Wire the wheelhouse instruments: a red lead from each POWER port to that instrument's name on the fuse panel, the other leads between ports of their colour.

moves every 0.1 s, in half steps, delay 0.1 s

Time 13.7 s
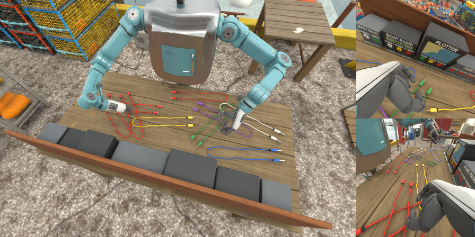C559 R420689386496584555598515484014t517526607i517567607m506544574e390646432 L545671346420557521482444581015t517474607i518432608m506456574e623640415

R518520505490426486500e522472453
R518520505491428484500e524472455
R518522505493428484500e527472457
R518520507494432486500e529474459
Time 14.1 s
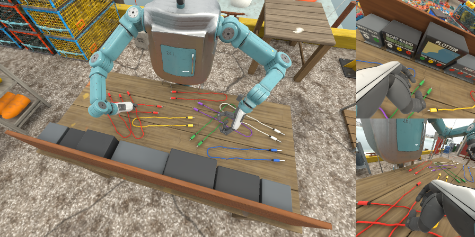C559 R422693387481587545595506529014t517526607i517567607m506544574e395640422 L545670346420557521482444581015t517474607i518432608m506456574e623640415

R514516504498446488500e525480467
R510510502500462490500e519486477
R504506502500480494500e510492488
hold
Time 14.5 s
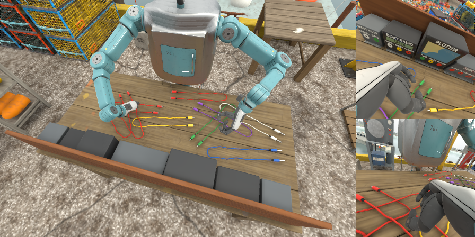C559 R424696387475589537583500556014t517526607i517567607m506544574e399636417 L545671346420557521482444581015t517474607i518432608m506456574e623640415

hold
hold
hold
B500497500
B499487500
